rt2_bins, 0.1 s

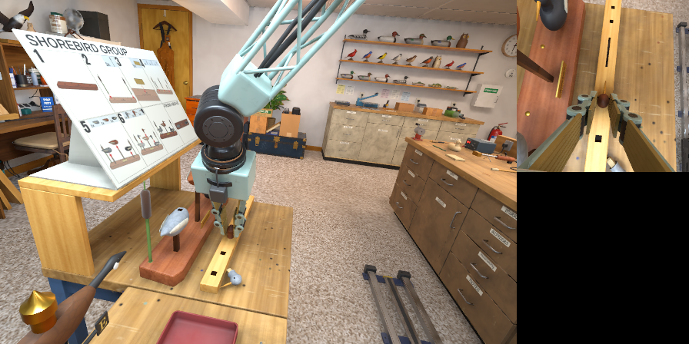R 917 -350 858, 0 -37 -93, -100 1 0, 24. Camera 780 215 1254, 12 -92 -37, -98 -17 9

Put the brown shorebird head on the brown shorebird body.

0 128 128 128 128 128 128 255
